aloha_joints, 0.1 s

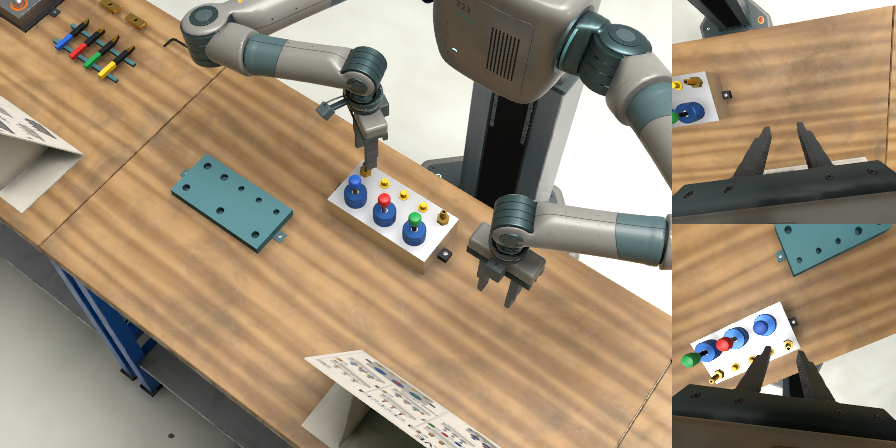R joints 86 30 -78 138 -86 99 140, 392 -98 150, 0 0 -100, -53 -85 0, 47. L joints 106 57 -102 123 -82 86 -115, 501 291 162, 0 0 -100, 0 100 0, 48. Torso joints 740. Base. Camera 1227 569 1701, -37 -34 -86, -62 78 -4
[1.853, 0.990, -1.789, 2.144, -1.438, 1.501, -2.005, 0.37, 1.495, 0.525, -1.360, 2.405, -1.496, 1.734, 2.441, 0.37, 0.740, 0.000, 0.000, 0.000]

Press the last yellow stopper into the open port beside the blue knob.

[1.853, 0.990, -1.789, 2.144, -1.438, 1.502, -2.005, 0.37, 1.571, 0.692, -1.351, 2.351, -1.419, 1.726, 2.232, 0.37, 0.740, 0.000, 0.000, 0.000]
